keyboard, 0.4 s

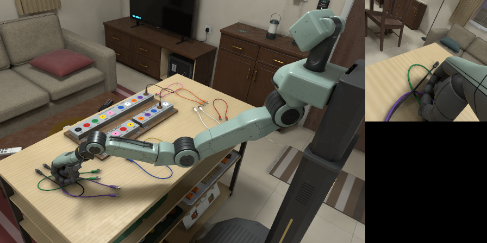R -402 933 821, -10 98 -15, -94 -5 33, 0, tips 22 43 128, 25 61 130, 8 53 83, -13 49 74. Base. Camera 931, 5 58 81, 100 -9 0

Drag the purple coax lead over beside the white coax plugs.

> r22 thumb -1 -2 1 index 0 1 1 middle 0 1 -3 ring 0 1 -4
